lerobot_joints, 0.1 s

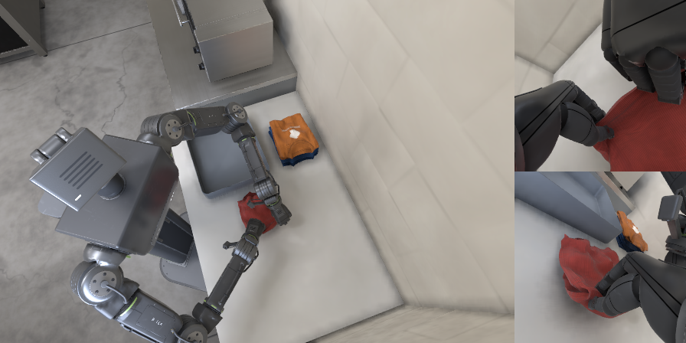R joints 42 23 -84 98 57 -42 -23, 357 80 65, 5 9 -99, -2 100 9, 2, tips 10 28 105, 15 43 105, 3 43 105, -11 39 102, -23 40 91. L joints 30 47 -64 107 32 -47 17, 449 139 64, 4 9 -99, -74 68 3, 3, tips 13 -26 105, 17 -42 105, 3 -41 107, -11 -39 103, -23 -40 92. Torso joints 846. Base. Camera 485 -136 1208, -14 37 -92, 97 25 -5
{"right_j1.pos": 42.2, "right_j2.pos": 23.3, "right_j3.pos": -84.1, "right_j4.pos": 98.1, "right_j5.pos": 57.3, "right_j6.pos": -42.1, "right_j7.pos": -23.1, "right_grip.pos": 3, "right_thumb_x.pos": 10.5, "right_thumb_y.pos": 28.0, "right_thumb_z.pos": 105.3, "right_index_x.pos": 15.2, "right_index_y.pos": 42.6, "right_index_z.pos": 105.3, "right_middle_x.pos": 2.7, "right_middle_y.pos": 43.3, "right_middle_z.pos": 105.4, "right_ring_x.pos": -10.9, "right_ring_y.pos": 38.6, "right_ring_z.pos": 102.1, "right_little_x.pos": -23.4, "right_little_y.pos": 39.9, "right_little_z.pos": 91.2, "left_j1.pos": 29.7, "left_j2.pos": 46.8, "left_j3.pos": -64.2, "left_j4.pos": 107.0, "left_j5.pos": 31.6, "left_j6.pos": -47.5, "left_j7.pos": 17.0, "left_grip.pos": 4, "left_thumb_x.pos": 12.7, "left_thumb_y.pos": -25.8, "left_thumb_z.pos": 105.4, "left_index_x.pos": 16.8, "left_index_y.pos": -42.0, "left_index_z.pos": 105.4, "left_middle_x.pos": 2.7, "left_middle_y.pos": -40.9, "left_middle_z.pos": 106.6, "left_ring_x.pos": -10.9, "left_ring_y.pos": -38.9, "left_ring_z.pos": 102.6, "left_little_x.pos": -23.2, "left_little_y.pos": -39.8, "left_little_z.pos": 91.7, "t1.pos": 845.7, "forward.pos": 0.0, "left.pos": 0.0, "turn_left.pos": 0.0}

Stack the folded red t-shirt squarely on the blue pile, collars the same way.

{"right_j1.pos": 42.5, "right_j2.pos": 23.4, "right_j3.pos": -83.6, "right_j4.pos": 100.4, "right_j5.pos": 56.1, "right_j6.pos": -43.8, "right_j7.pos": -20.8, "right_grip.pos": 0, "right_thumb_x.pos": 15.5, "right_thumb_y.pos": 56.2, "right_thumb_z.pos": 93.6, "right_index_x.pos": 16.3, "right_index_y.pos": 29.0, "right_index_z.pos": 99.6, "right_middle_x.pos": 4.0, "right_middle_y.pos": 36.7, "right_middle_z.pos": 101.6, "right_ring_x.pos": -9.3, "right_ring_y.pos": 35.0, "right_ring_z.pos": 100.8, "right_little_x.pos": -23.5, "right_little_y.pos": 40.4, "right_little_z.pos": 91.7, "left_j1.pos": 29.6, "left_j2.pos": 48.7, "left_j3.pos": -63.7, "left_j4.pos": 109.6, "left_j5.pos": 32.1, "left_j6.pos": -47.7, "left_j7.pos": 17.0, "left_grip.pos": 0, "left_thumb_x.pos": 15.2, "left_thumb_y.pos": -54.1, "left_thumb_z.pos": 94.3, "left_index_x.pos": 16.3, "left_index_y.pos": -27.2, "left_index_z.pos": 98.5, "left_middle_x.pos": 4.6, "left_middle_y.pos": -31.6, "left_middle_z.pos": 101.6, "left_ring_x.pos": -10.8, "left_ring_y.pos": -38.2, "left_ring_z.pos": 102.3, "left_little_x.pos": -23.1, "left_little_y.pos": -40.5, "left_little_z.pos": 91.6, "t1.pos": 845.8, "forward.pos": 0.0, "left.pos": -0.1, "turn_left.pos": 0.0}
